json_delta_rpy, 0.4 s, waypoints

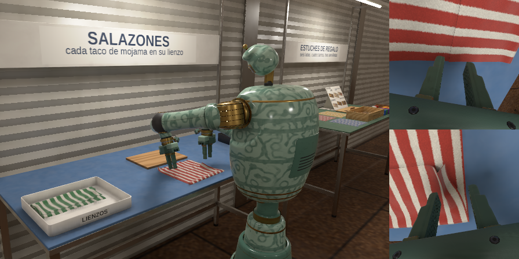R 454 -61 66, -10 2 -99, 19 -98 -4, 38. L 475 173 52, -35 -1 -94, -94 -3 35, 27. Base. Camera -756 1182 643, 71 -67 -24, -68 -73 2

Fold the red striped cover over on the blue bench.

{"right": {"position": {"x": 12.9, "y": 0.6, "z": 12.3}, "rotation": {"roll": 0.4, "pitch": -1.5, "yaw": 20.9}}, "left": {"position": {"x": 18.8, "y": -1.1, "z": 12.9}, "rotation": {"roll": -0.1, "pitch": -5.6, "yaw": -0.2}}, "base": {"forward": 0.1, "left": -0.1, "turn_left": 0.0}}
